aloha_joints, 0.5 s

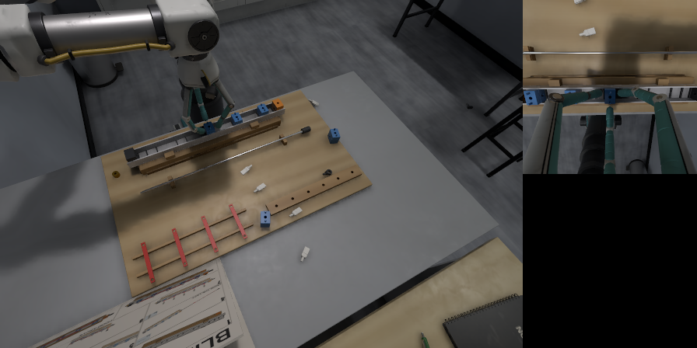R joints 108 37 -99 127 -86 85 29, 365 -68 78, 3 -3 -100, -50 -87 1, 35, tips 0 -24 199, 21 12 200, -21 12 200. Torso joints 249. Base. Camera 819 -149 607, -43 23 -87, 43 90 3
[1.892, 0.653, -1.726, 2.217, -1.505, 1.478, 0.500, 0.20, 0.000, -0.024, 0.199, 0.021, 0.012, 0.200, -0.021, 0.012, 0.200, 0.249, 0.000, 0.000, 0.000]

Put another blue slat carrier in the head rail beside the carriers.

[1.903, 0.616, -1.719, 1.920, -1.450, 1.499, 0.400, 0.20, 0.000, -0.024, 0.199, 0.021, 0.012, 0.199, -0.021, 0.012, 0.200, 0.248, 0.000, 0.000, 0.000]
